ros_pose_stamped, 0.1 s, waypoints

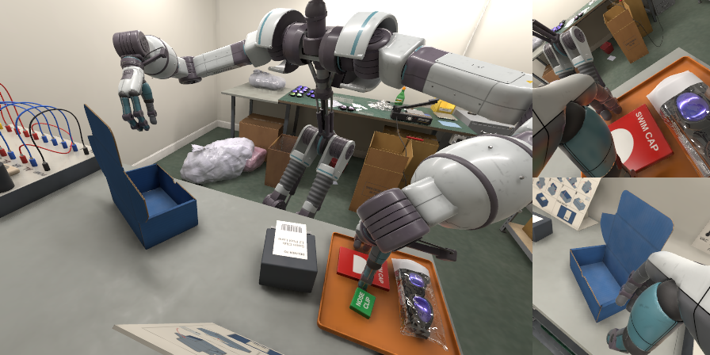R 649 -201 205, -16 20 -97, 75 66 1, 40, tips 22 28 154, 29 88 155, 6 88 155. L 431 507 24, 0 0 -100, 89 45 0, 104, tips 21 4 153, 30 -120 155, 6 -120 154. Base. Camera 918 604 491, -62 -59 -51, -72 69 9
right_pose: {position: {x: 0.6489, y: -0.2009, z: 0.2047}, orientation: {x: -0.405, y: -0.905, z: -0.058, w: 0.117}}
right_gripper: {position: 0.0397}
right_thumb: {thumb_x: 0.0219, thumb_y: 0.0279, thumb_z: 0.1536}
right_index: {index_x: 0.0293, index_y: 0.0882, index_z: 0.1549}
right_middle: {middle_x: 0.0061, middle_y: 0.0879, middle_z: 0.1545}
left_pose: {position: {x: 0.4311, y: 0.5072, z: 0.0235}, orientation: {x: 0.522, y: 0.853, z: -0.001, w: 0.001}}
left_gripper: {position: 0.1038}
left_thumb: {thumb_x: 0.0211, thumb_y: 0.0042, thumb_z: 0.1531}
left_index: {index_x: 0.0302, index_y: -0.1203, index_z: 0.1546}
left_middle: {middle_x: 0.0058, middle_y: -0.1197, middle_z: 0.1540}
base: {forward: 0.0000, left: 0.0000, turn_left: 0.000}

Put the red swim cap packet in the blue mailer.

right_pose: {position: {x: 0.6486, y: -0.2002, z: 0.2055}, orientation: {x: -0.402, y: -0.906, z: -0.057, w: 0.117}}
right_gripper: {position: 0.0398}
right_thumb: {thumb_x: 0.0216, thumb_y: 0.0280, thumb_z: 0.1538}
left_pose: {position: {x: 0.4307, y: 0.5071, z: 0.0196}, orientation: {x: 0.522, y: 0.853, z: 0.002, w: 0.002}}
left_gripper: {position: 0.1037}
left_thumb: {thumb_x: 0.0212, thumb_y: 0.0037, thumb_z: 0.1531}
left_index: {index_x: 0.0302, index_y: -0.1195, index_z: 0.1546}
left_middle: {middle_x: 0.0056, middle_y: -0.1206, middle_z: 0.1548}
base: {forward: 0.0000, left: 0.0002, turn_left: -0.001}
